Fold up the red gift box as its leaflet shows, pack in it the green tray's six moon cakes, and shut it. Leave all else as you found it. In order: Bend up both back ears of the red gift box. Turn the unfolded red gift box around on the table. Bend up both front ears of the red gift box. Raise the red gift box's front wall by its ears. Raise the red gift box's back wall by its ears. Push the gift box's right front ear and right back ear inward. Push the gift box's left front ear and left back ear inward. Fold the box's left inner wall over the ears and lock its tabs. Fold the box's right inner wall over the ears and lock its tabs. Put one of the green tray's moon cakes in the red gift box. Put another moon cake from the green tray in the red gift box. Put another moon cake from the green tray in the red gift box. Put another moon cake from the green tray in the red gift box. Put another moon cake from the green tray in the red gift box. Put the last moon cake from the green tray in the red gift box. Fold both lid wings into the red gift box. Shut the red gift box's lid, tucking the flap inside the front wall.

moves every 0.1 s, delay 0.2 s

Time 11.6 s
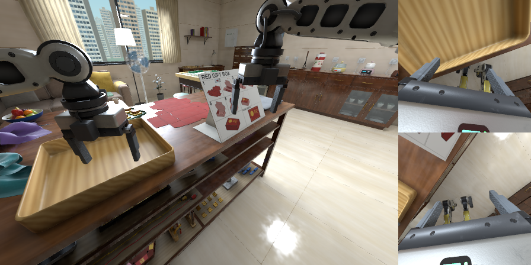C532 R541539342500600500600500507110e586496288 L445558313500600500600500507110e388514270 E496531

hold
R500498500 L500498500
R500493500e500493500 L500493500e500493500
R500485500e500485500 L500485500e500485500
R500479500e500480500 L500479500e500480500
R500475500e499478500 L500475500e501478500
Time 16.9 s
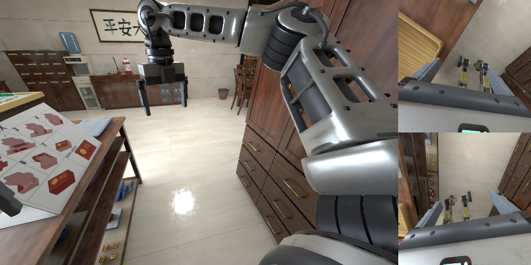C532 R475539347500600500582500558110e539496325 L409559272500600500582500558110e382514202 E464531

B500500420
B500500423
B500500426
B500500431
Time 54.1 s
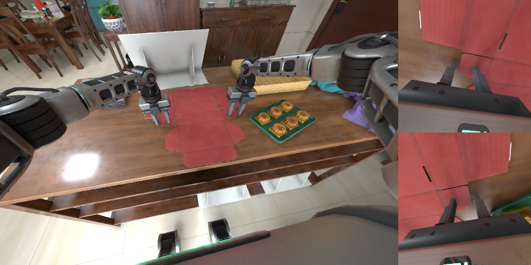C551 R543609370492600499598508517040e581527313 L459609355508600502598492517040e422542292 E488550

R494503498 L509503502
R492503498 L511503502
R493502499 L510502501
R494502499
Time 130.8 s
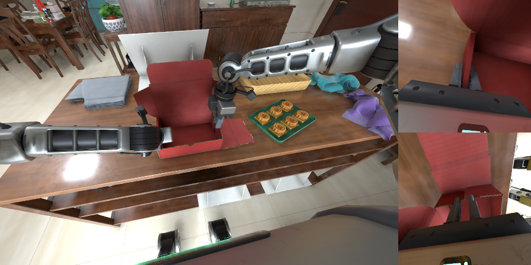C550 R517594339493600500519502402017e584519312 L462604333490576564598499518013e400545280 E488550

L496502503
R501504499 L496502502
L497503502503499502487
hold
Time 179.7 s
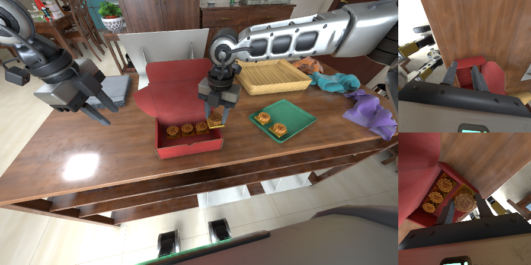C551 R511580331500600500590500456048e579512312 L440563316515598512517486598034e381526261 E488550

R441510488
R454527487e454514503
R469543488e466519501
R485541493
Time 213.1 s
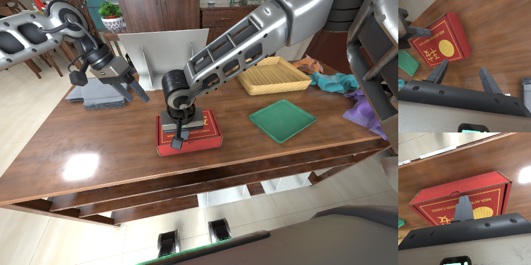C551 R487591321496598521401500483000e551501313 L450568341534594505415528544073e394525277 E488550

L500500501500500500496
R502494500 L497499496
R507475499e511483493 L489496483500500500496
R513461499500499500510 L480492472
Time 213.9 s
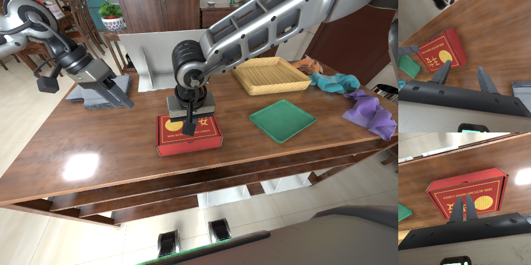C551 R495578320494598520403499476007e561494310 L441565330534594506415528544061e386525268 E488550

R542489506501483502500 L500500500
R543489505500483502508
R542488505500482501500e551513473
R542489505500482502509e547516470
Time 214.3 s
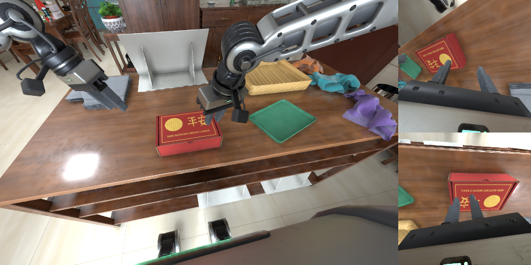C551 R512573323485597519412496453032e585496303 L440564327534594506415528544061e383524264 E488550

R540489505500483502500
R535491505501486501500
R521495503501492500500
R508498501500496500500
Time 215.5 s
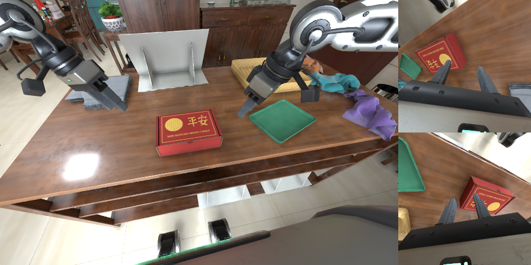C551 R534567325477596513431493428041e611507286 L440564327534594505415528544061e383524264 E488550

hold
hold
hold
hold
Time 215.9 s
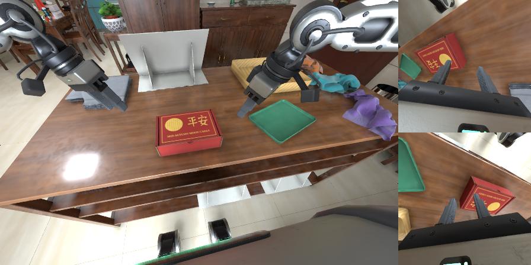C551 R534567325477596513431493428041e611507286 L440564327534594505415528544061e383525264 E488550

done
